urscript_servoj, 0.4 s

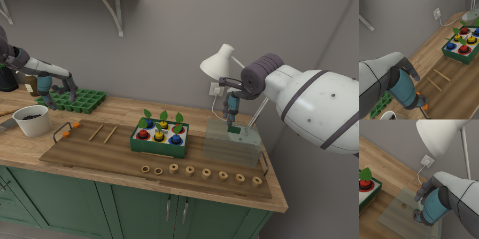R joints 146 64 -101 106 79 -71 44, 765 -342 1123, -1 0 -100, 100 0 -1, 28, tips 21 34 153, 34 82 155, 9 82 155. L joints 147 69 -95 117 89 -70 31, 675 278 1152, 0 0 -100, -94 35 0, 28, tips 22 -25 153, 22 -91 155, 9 -54 93. Torso joints 378. Base. Camera 171 -193 1488, 82 6 -56, 13 -99 8
servoj([2.5563, 1.1252, -1.7643, 1.8529, 1.3758, -1.2354, 0.7737]) # right
rq_move(195) # right
set_thumb([0.021, 0.034, 0.153]) # right
set_index([0.034, 0.082, 0.155]) # right
set_middle([0.009, 0.082, 0.155]) # right
servoj([2.5645, 1.1987, -1.6536, 2.0427, 1.5503, -1.2260, 0.5347]) # left
rq_move(196) # left
set_thumb([0.022, -0.025, 0.153]) # left
set_index([0.022, -0.091, 0.155]) # left
set_middle([0.009, -0.054, 0.093]) # left
set_torso([0.378])
set_base([0.000, 0.000, 0.0000])

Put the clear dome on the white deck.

servoj([2.5680, 1.1525, -1.7817, 1.8204, 1.3494, -1.2600, 0.7876]) # right
set_thumb([0.021, 0.034, 0.154]) # right
set_middle([0.009, 0.083, 0.155]) # right
servoj([2.5669, 1.1987, -1.6521, 2.0419, 1.5522, -1.2287, 0.5336]) # left
rq_move(195) # left
set_thumb([0.022, -0.024, 0.153]) # left
set_torso([0.376])
set_base([0.000, 0.000, -0.0002])
